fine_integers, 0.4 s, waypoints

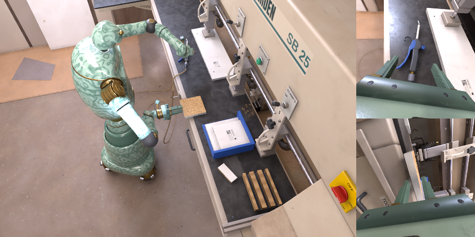R 422 -188 910, 100 0 0, 0 0 100, 31. L 566 222 999, 22 67 -71, 95 -32 0, 85. Base. Camera 202 -1274 2379, 10 57 -82, 97 -24 -4
42191,-18803,90999,12074,12099,12094,3057,56560,22158,99910,-20697,-14914,-8516,8481,0,0,0

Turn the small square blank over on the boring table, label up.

44183,-18840,91015,12086,12151,12058,3056,56582,22137,99908,-20695,-14912,-8514,8481,0,-12,-1
